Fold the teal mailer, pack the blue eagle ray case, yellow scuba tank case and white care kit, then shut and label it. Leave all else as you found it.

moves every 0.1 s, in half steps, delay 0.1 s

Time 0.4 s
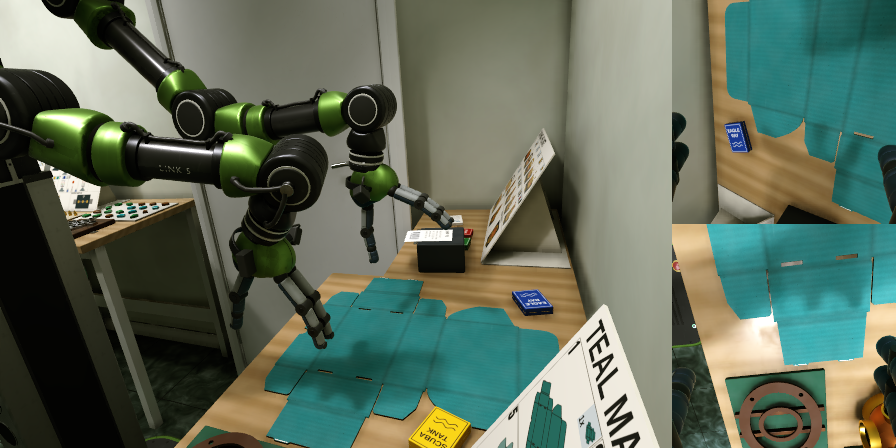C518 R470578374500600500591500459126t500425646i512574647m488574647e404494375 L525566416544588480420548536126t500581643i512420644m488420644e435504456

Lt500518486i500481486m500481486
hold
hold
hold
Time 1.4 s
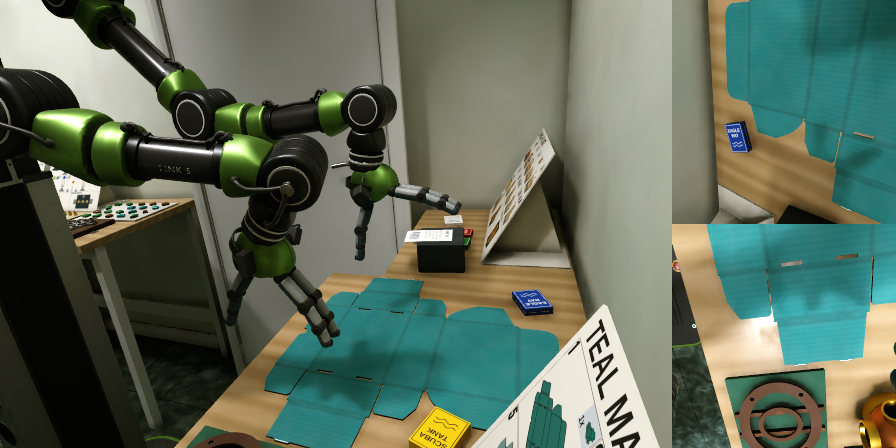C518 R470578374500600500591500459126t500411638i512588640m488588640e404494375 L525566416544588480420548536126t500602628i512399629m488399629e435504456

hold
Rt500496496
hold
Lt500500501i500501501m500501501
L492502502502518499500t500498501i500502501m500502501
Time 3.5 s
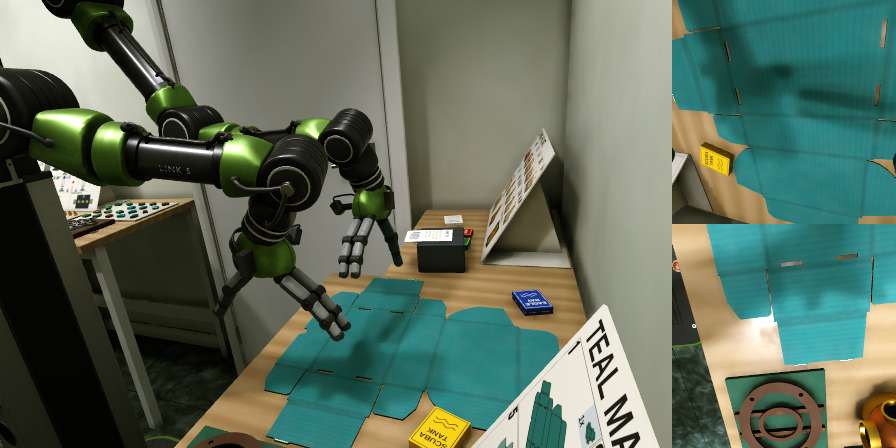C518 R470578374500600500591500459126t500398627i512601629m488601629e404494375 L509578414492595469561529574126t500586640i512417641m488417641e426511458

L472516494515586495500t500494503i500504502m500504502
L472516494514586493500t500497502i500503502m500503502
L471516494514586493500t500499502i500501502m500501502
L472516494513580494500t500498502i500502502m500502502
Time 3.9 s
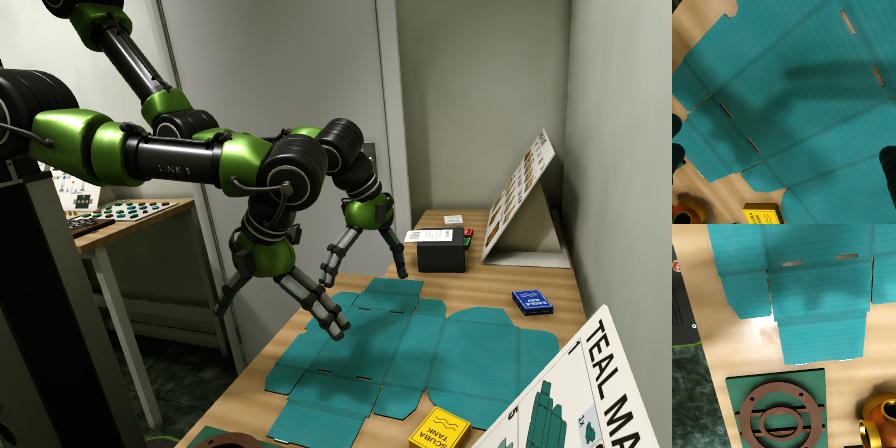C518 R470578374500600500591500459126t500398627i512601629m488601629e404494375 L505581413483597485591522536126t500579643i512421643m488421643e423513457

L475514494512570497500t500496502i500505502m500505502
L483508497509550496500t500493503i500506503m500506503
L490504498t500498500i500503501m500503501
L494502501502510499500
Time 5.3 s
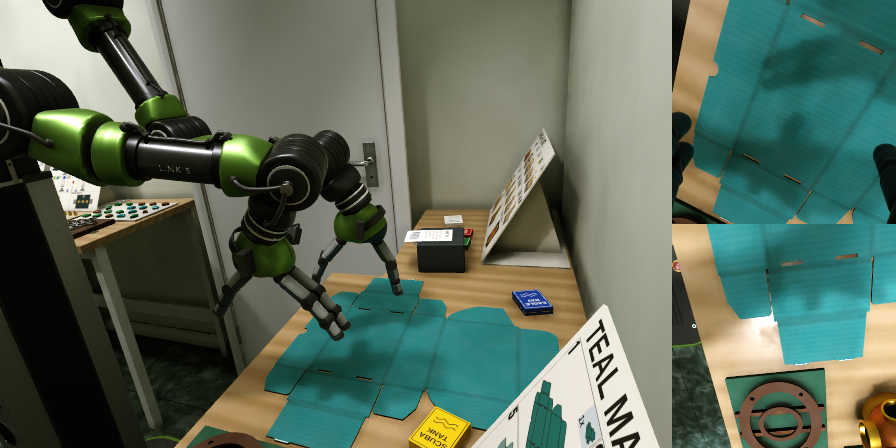C518 R470578374500600500591500459126t500398627i512601629m488601629e404494375 L500584412482598501598518492126t500575645i512426646m488426646e418515458

hold
L498498501 B500501500
B501509501
B502522501
B503536502
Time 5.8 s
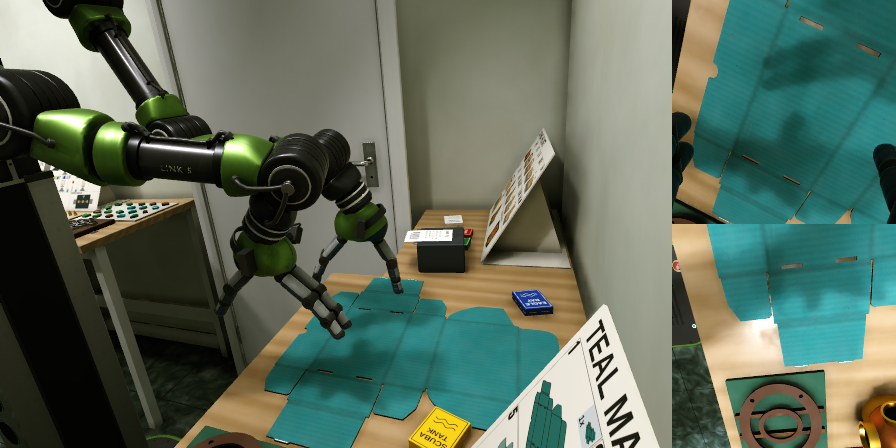C518 R471578376500600500591500459126t500398627i512601629m488601629e405494376 L501583414483598502598518492126t500575645i512426646m488426646e419515459

B504546503
B505553503
B506554503
B505550503
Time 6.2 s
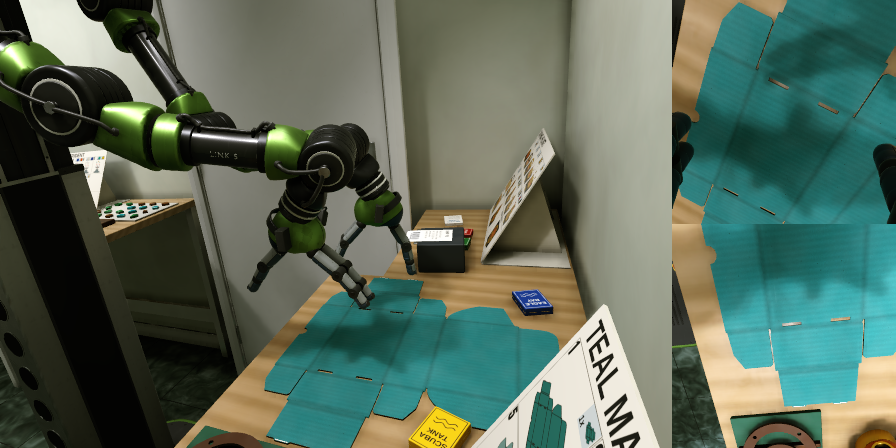C518 R482577395500600500591500460126t500398627i512601629m488601629e414494392 L511584433482598501598518493126t500575645i512426646m488426646e428515475

B504542503
B503530502
B501515501
hold
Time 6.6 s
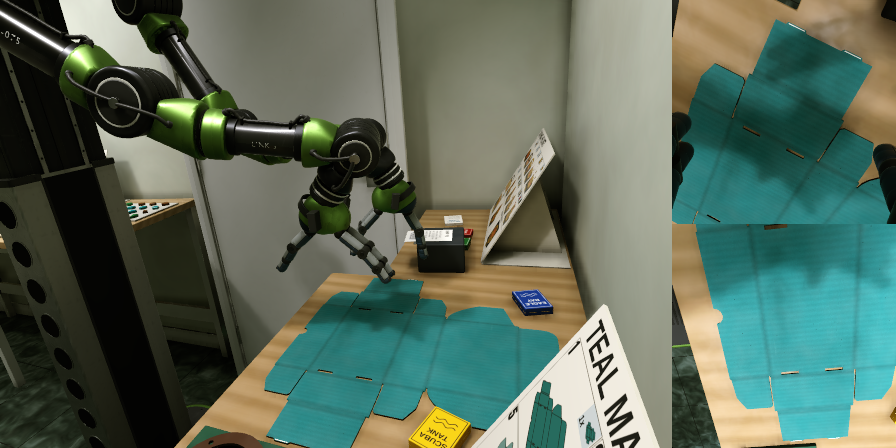C518 R491578411499600500592500460126t500398627i512601629m488601629e424495409 L520584449482598501598518494126t500575645i512426646m488426646e437515492

hold
hold
hold
hold
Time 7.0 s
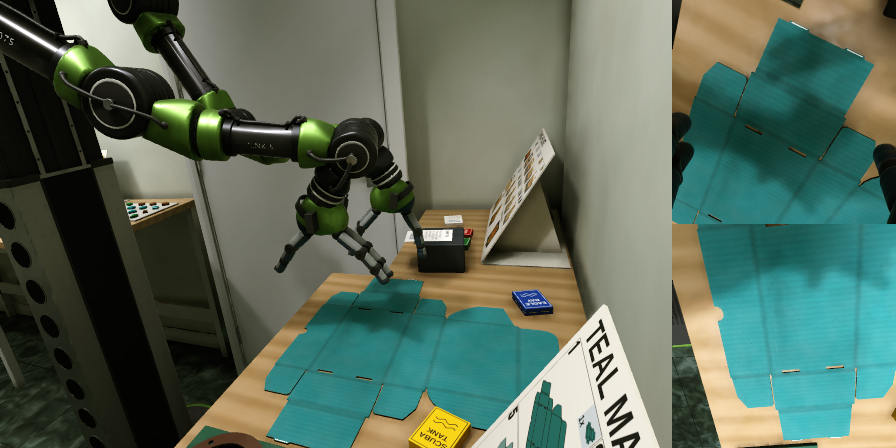C518 R489578409500600500592500460126t500398627i512601629m488601629e424494409 L518583447482598501598518494126t500575645i512426646m488426646e437515492

hold
hold
hold
hold
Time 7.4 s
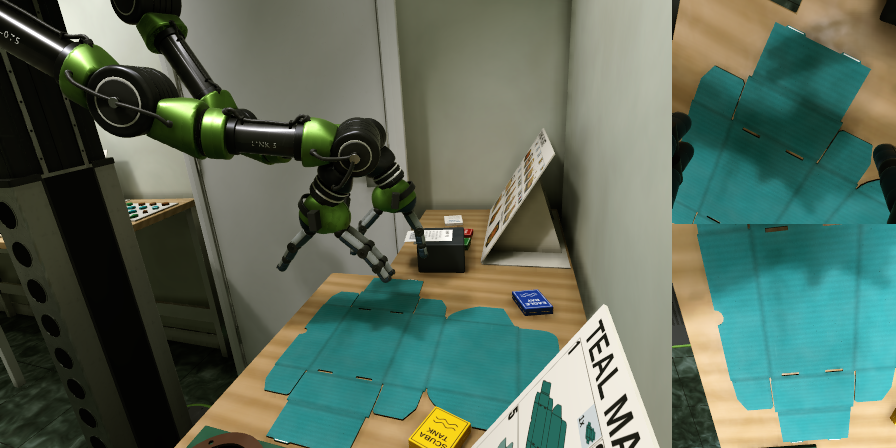C518 R490578410500600500592500460126t500398627i512601629m488601629e424494410 L519584449482598501598518494126t500575645i512426646m488426646e437515492

hold
hold
hold
R496500502 L498500501
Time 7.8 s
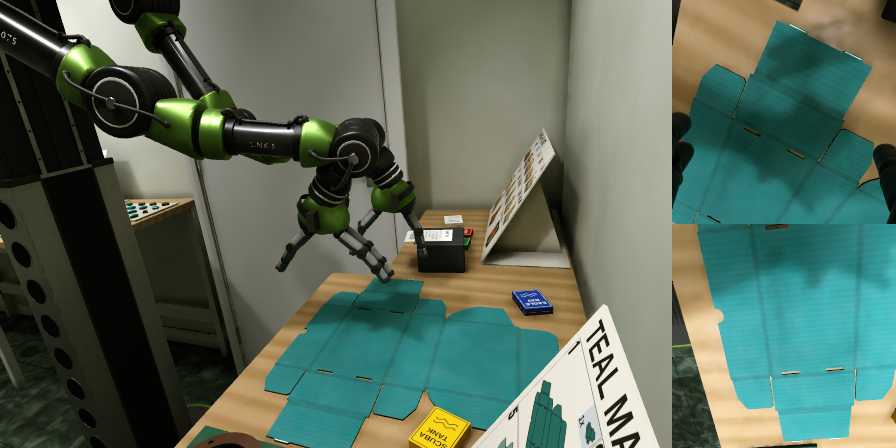C518 R490578410500600500592500460126t500398627i512601629m488601629e424494409 L519584448482598501598518494126t500575645i512426646m488426646e437515492

R496510502e506506499 L498512501e505510497
R496528500e506524499 L498528501e505528497
R496546500e506538499 L497546499e505544497
R497556499e508542498 L497556499e505550497
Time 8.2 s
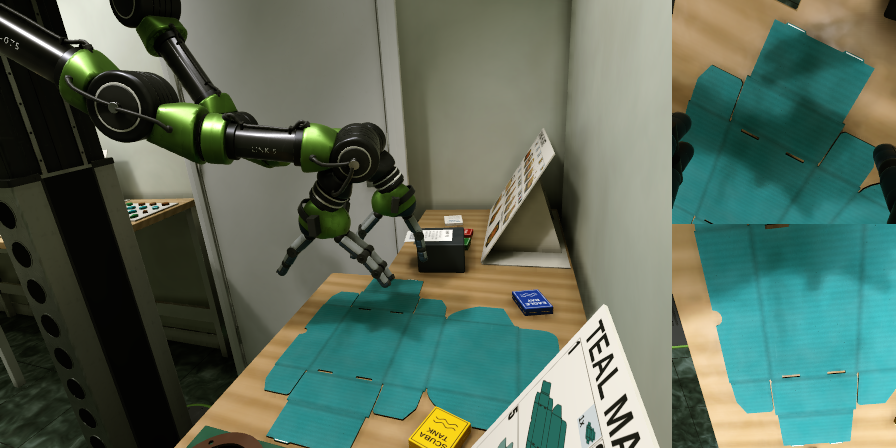C518 R490581410500600500592500460126t500398627i512601629m488601629e424496410 L519587448482598501598518494126t500575645i512426646m488426646e437517492

R497554499e508544498 L497556499e505552497
R496544500e502550499 L498546501e504550498
R496528500e502536499 L496528502e504534498
hold
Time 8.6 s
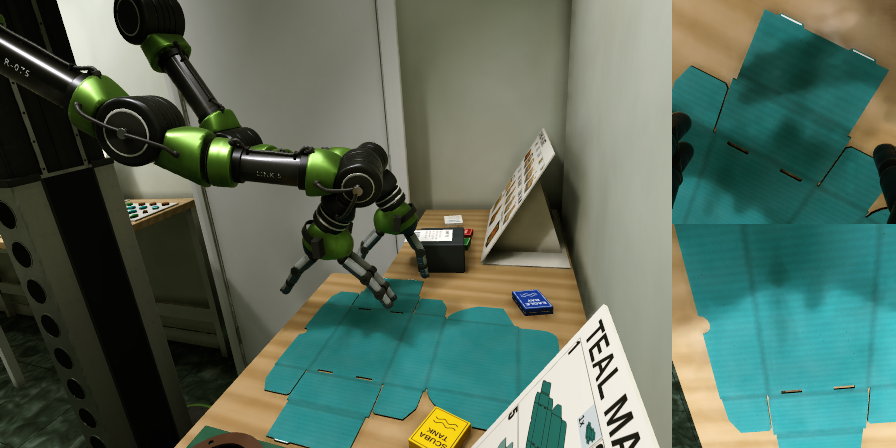C518 R490591410500600500592500460126t500398627i512601629m488601629e424507409 L519597448482598501598518494126t500575645i512426646m488426646e437528492

R496500500
hold
hold
hold
R519512480501482479500t500502501i500498501m500498501 L502500499
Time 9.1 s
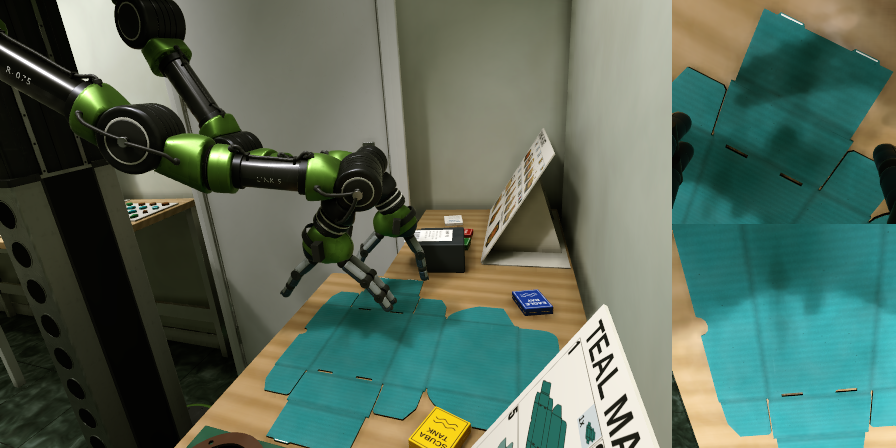C518 R490591410500600500592500460126t500398627i512601629m488601629e424508409 L519597448482598501598518494126t500575645i512426646m488426646e437529492

R541524457501462462500t500503502i500498502m500498502 L504500498
R554524438502446450500t500508506i500493505m500493505
R552514430504438449500t500506504i500494503m500494503
R543498428504434454500i500496502m500496502
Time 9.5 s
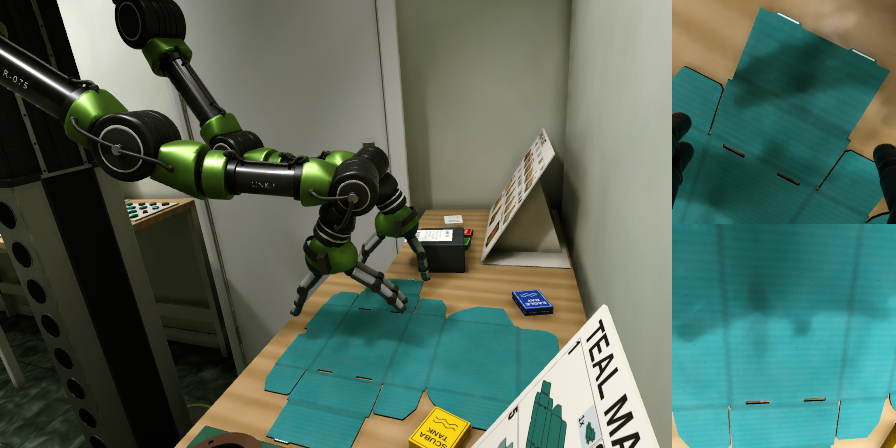C518 R496594404516599502596485476126t500402631i512598632m488598632e421511408 L520597448482598501598518494126t500575645i512426646m488426646e437528492

R530488425501432457500t500507505i500494504m500494504 L498498501
R519478426499430461500t500504503i500495503m500495503
R509476427499430461500t500506504i500492505m500492505
R503476429497428462500t500506504i500493505m500493505
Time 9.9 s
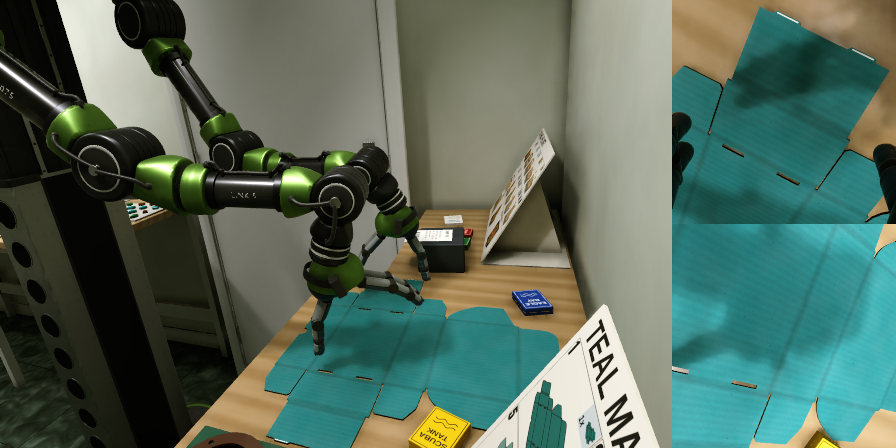C518 R503593392538591516591460514126t500410636i512591636m488591636e415516402 L520597448482598501598518494126t500575645i512426646m488426646e437528492

R500480431496430460500t500509506i500491506m500491506
R499486434494430461500t500503502i500498501m500498501
R495490436492432461500t500510505i500492504m500492504
R493494441490436462500t500504503i500496503m500496503
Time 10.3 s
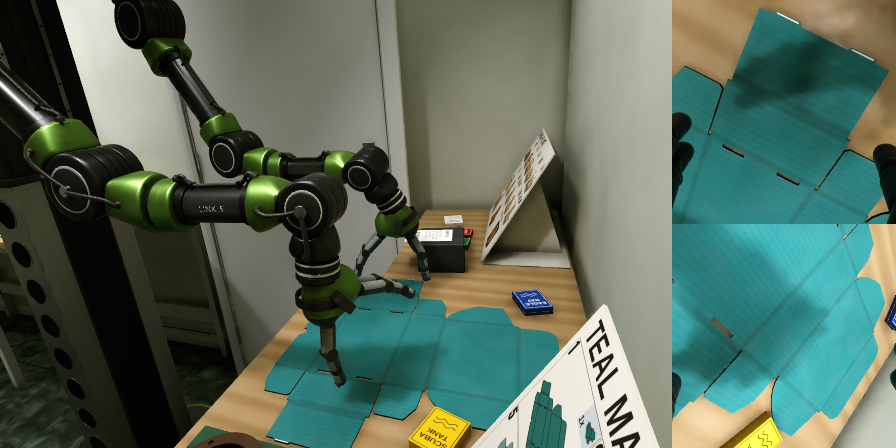C518 R504589380548581533565442548126t500417641i512582642m488582642e407521397 L520597448482598501598518494126t500575645i512426646m488426646e437528492

R491496449492444466500t500503502i500497502m500497502
R492498466495462476500t500503502i500497502m500497502
R497498484t500503501i500498501m500498501
Rt500510504i500493503m500493503
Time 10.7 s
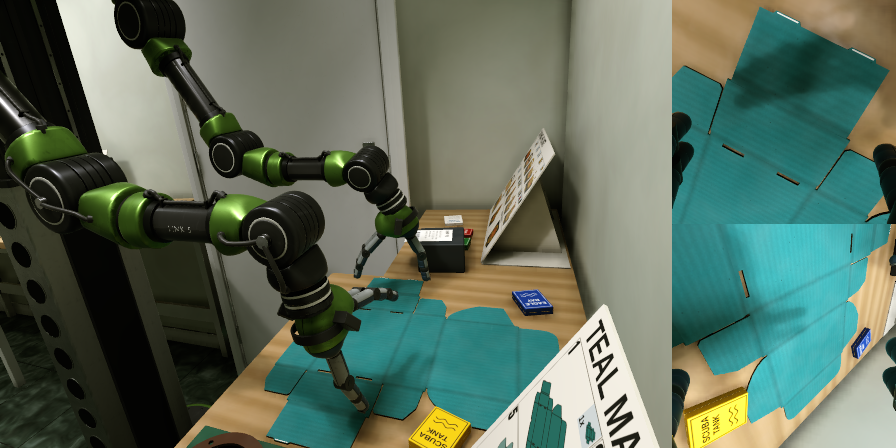C518 R503589371550573547533435568126t500422644i512578644m488578644e403523392 L520597448482598501598518494126t500575645i512426646m488426646e437528492

Rt500501501i500497502m500497502
Rt500505502i500497501m500497501
Rt500497499i500500501m500500501
hold
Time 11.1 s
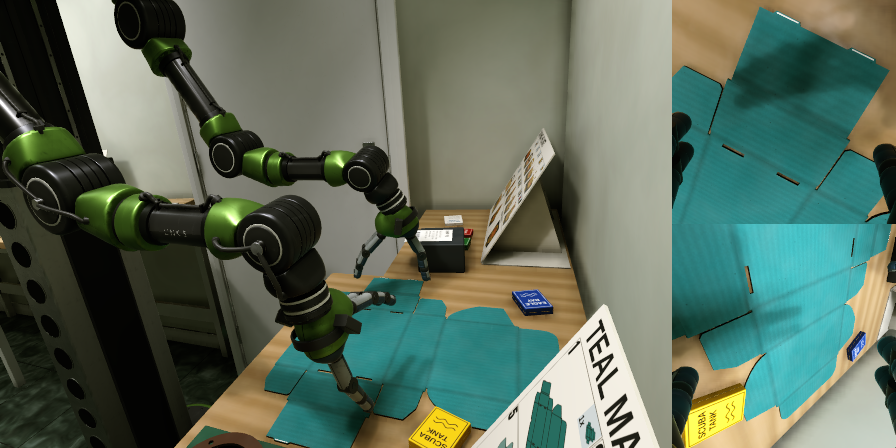C518 R504589371550573547530434569126t500428647i512574646m488574646e403523392 L520597448482598501598518494126t500575645i512426646m488426646e437528492

R496498502
R495496504
hold
hold
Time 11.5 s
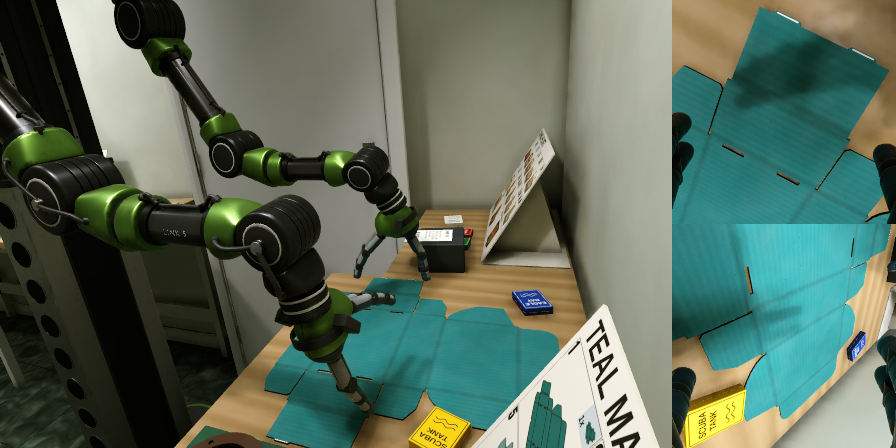C518 R503589371550573547530434569126t500425646i512574647m488574647e402524392 L520597448482598501598518494126t500575645i512426646m488426646e437528492

hold
R496518502 L496518502
R496536502 L496536502
R496544502 L496546502
R496538502 L499540503
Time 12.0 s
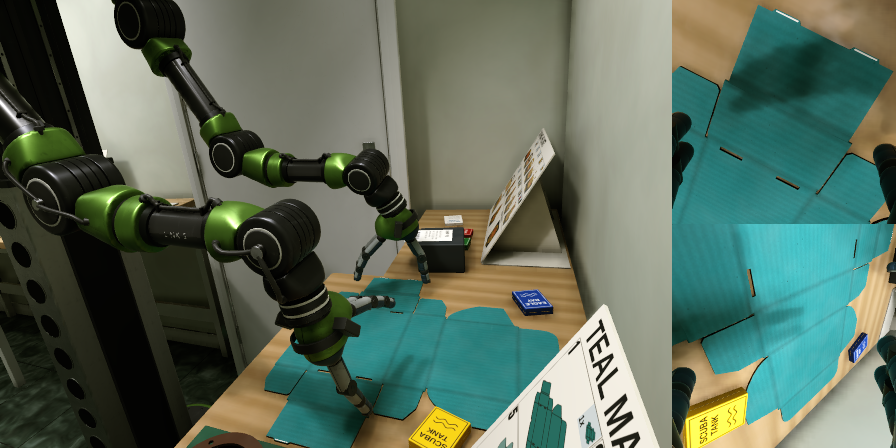C518 R503591371550573548530434569126t500425646i512574647m488574647e403523392 L519600448482598501598518494126t500575645i512426646m488426646e438528492

R496522502 L499524503
R496510502
hold
hold
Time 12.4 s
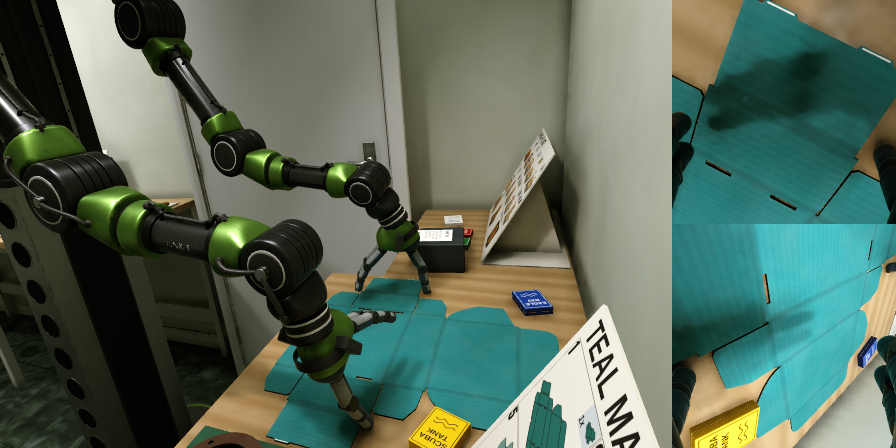C518 R503596371550573548530434569126t500425646i512574647m488574647e403523392 L520605448482598501598518494126t500575645i512426646m488426646e439527491

hold
Rt500499499
hold
hold
R498498501t500498500 L500498500
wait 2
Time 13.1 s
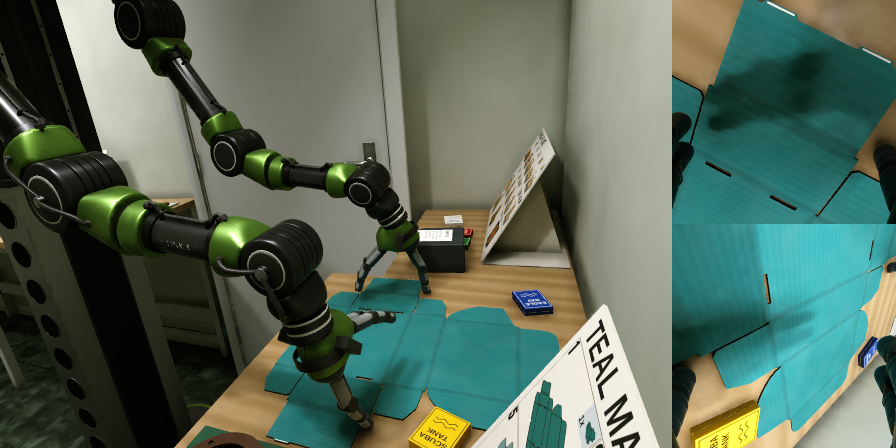C518 R503596371550573547530434569126t500425646i512574647m488574647e404522392 L520605448482598501598518494126t500575645i512426646m488426646e439527491

hold
Rt500498499
L498500501
L499502503
R498500501t500498498
R495500503 L495504504
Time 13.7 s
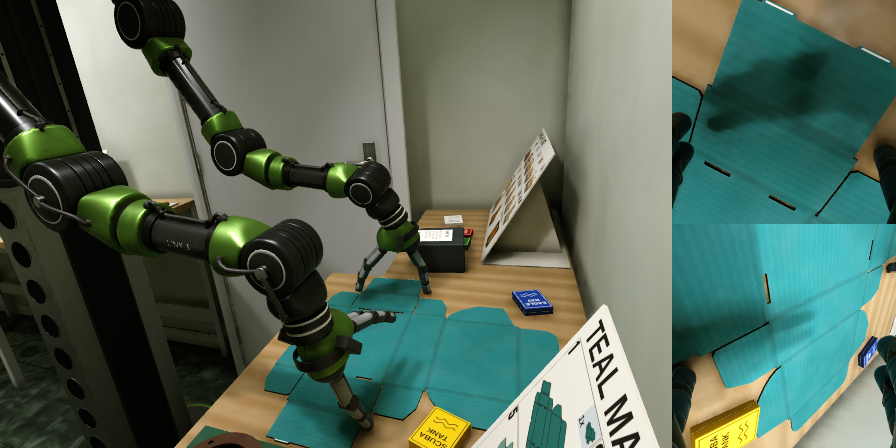C518 R503596371550573547530434569126t500425646i512574647m488574647e404522392 L520606448482598501598518494126t500575645i512426646m488426646e439527491

R481500516 L481502516
R464500531 L463502529
R451500542 L450500543
R443500548 L442502546
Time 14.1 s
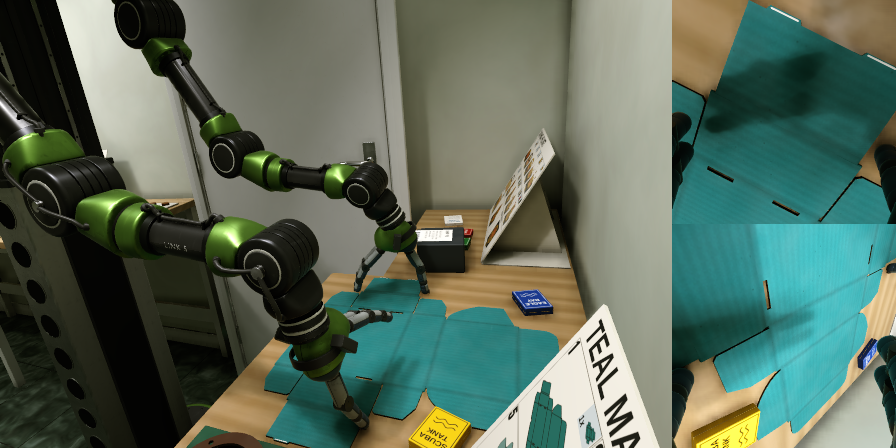C518 R501597373550573547530435569126t500424645i512574647m488574647e401525393 L518606450483599501598517494126t500576645i512426646m488426646e436529493

R437500544t500499500 L437502544
R433500540 L432502538t500498501
R428502535 L428502535
R427502533t500500501 L425502534
